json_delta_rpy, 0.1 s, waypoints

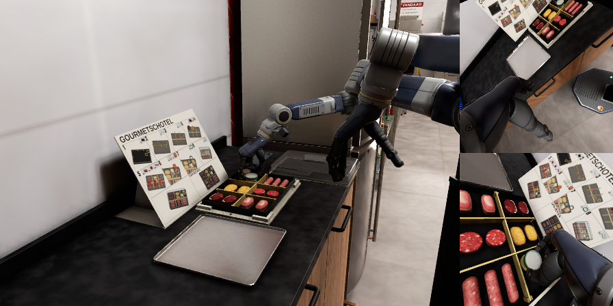R 478 -370 52, 0 -1 -100, 98 21 0, 27, tips 15 17 124, 15 74 125, 6 45 64, -10 42 58, -22 41 52. L 303 185 272, -30 22 -93, -76 53 37, 96, tips 15 12 123, 21 -106 124, 4 -106 125, -13 -107 122, -28 -104 102. Base. Camera 624 888 549, -5 -95 -31, -100 7 -3

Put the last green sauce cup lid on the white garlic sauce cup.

{"right": {"position": {"x": -0.1, "y": -0.2, "z": 0.2}, "grip": 0.13, "thumb": {"thumb_x": -0.5, "thumb_y": 2.0, "thumb_z": 0.0}, "index": {"index_x": 0.5, "index_y": -2.5, "index_z": 0.0}, "middle": {"middle_x": 0.0, "middle_y": 0.1, "middle_z": 0.0}, "ring": {"ring_x": -0.2, "ring_y": 0.2, "ring_z": -0.1}, "little": {"little_x": 0.7, "little_y": -0.8, "little_z": 0.5}}, "left": {"position": {"x": -0.2, "y": -0.2, "z": 0.1}, "rotation": {"roll": -0.3, "pitch": -0.1, "yaw": 0.1}}, "base": {"forward": -0.1, "left": -0.2, "turn_left": 0.0}}
